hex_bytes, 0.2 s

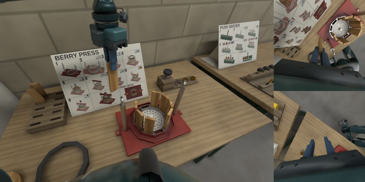R 526 208 302, 0 100 0, -39 0 -92, 33. L -86 204 346, -4 100 -5, 76 0 -65, 9. Base. Head 5 43. Camera 491, 0 68 73, 100 0 0

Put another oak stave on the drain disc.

800800800800800800B3D9CBA277FE8047E6719FFF800800800800800
